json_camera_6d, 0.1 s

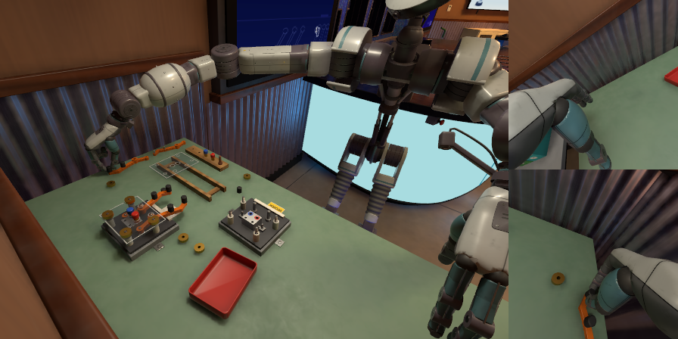R -567 -14 983, -3 84 55, -89 23 -39, 3, tips 22 40 153, 24 72 155, 9 56 79. L 296 183 392, -5 83 56, 55 -45 71, 119, tips 21 14 152, 30 -130 154, 6 -130 154. Base. Camera 600, 4 -83 -56
{"right": {"position": [-0.567, -0.014, 0.983], "rotation": [0.452, 0.501, -0.738, -0.891, 0.227, -0.393], "gripper": 0.003, "thumb": [0.022, 0.040, 0.153], "index": [0.024, 0.072, 0.155], "middle": [0.009, 0.056, 0.079]}, "left": {"position": [0.296, 0.183, 0.392], "rotation": [-0.835, -0.340, 0.433, 0.549, -0.448, 0.706], "gripper": 0.119, "thumb": [0.021, 0.014, 0.152], "index": [0.030, -0.130, 0.154], "middle": [0.006, -0.130, 0.154]}, "base": [0.000, 0.000, 0.000]}

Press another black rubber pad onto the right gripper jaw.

{"right": {"position": [-0.567, -0.016, 0.982], "rotation": [0.452, 0.501, -0.738, -0.891, 0.227, -0.393], "gripper": 0.000, "thumb": [0.025, 0.061, 0.147], "index": [0.027, 0.052, 0.148], "middle": [0.009, 0.056, 0.079]}, "left": {"position": [0.297, 0.183, 0.392], "rotation": [-0.835, -0.341, 0.433, 0.549, -0.447, 0.706], "gripper": 0.119, "thumb": [0.021, 0.014, 0.152], "index": [0.030, -0.130, 0.154], "middle": [0.006, -0.130, 0.154]}, "base": [0.000, 0.000, 0.000]}
